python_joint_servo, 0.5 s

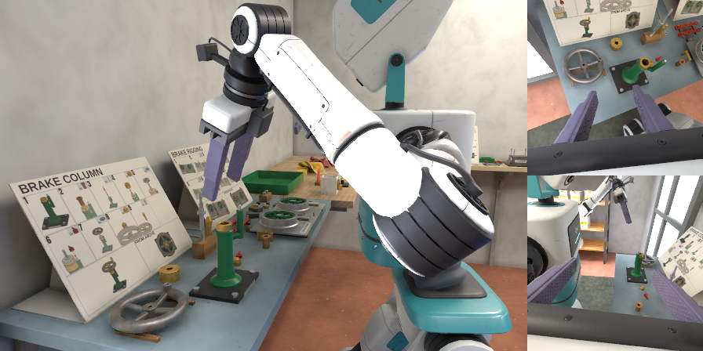R joints -20 62 64 121 -27 90 -37, 250 -265 1159, 12 96 -25, 99 -14 -7, 128. L joints 64 77 -21 113 -69 101 24, 397 317 1098, 34 -41 -85, -35 -89 29, 60. Torso joints 303. Camera 226 901 1219, 17 -97 -18, -99 -17 -1
right.servo_j([-0.353, 1.088, 1.116, 2.113, -0.463, 1.576, -0.641])
right.gripper.move(0.128)
left.servo_j([1.121, 1.350, -0.362, 1.974, -1.201, 1.758, 0.411])
left.gripper.move(0.060)
torso.move(0.303)

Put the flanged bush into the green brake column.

right.servo_j([-0.355, 1.083, 1.113, 2.115, -0.466, 1.577, -0.645])
left.servo_j([1.327, 1.362, -0.631, 2.173, -1.586, 1.976, 1.068])
torso.move(0.305)
